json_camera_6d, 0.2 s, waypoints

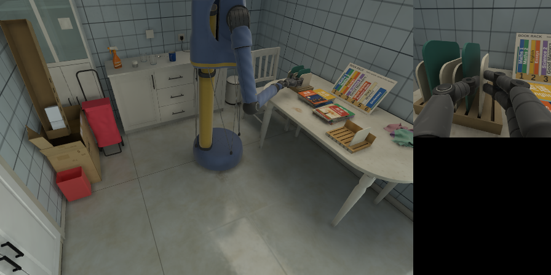R 861 -535 2032, 83 -29 48, 56 54 -63, 1, tips 0 -12 176, 15 11 178, -15 11 177. Base. Camera 1754, 1 -77 -64
{"arm": {"position": [0.861, -0.535, 2.032], "rotation": [0.075, -0.792, -0.606, 0.559, 0.536, -0.632], "gripper": 0.001, "thumb": [0.000, -0.012, 0.176], "index": [0.015, 0.011, 0.178], "middle": [-0.015, 0.011, 0.177]}, "base": [0.000, 0.000, 0.000]}

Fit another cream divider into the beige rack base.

{"arm": {"position": [0.860, -0.550, 2.005], "rotation": [0.064, -0.785, -0.616, 0.508, 0.557, -0.657], "gripper": 0.000, "thumb": [0.000, 0.009, 0.165], "index": [0.015, -0.005, 0.170], "middle": [-0.015, -0.005, 0.171]}, "base": [0.000, 0.000, 0.000]}
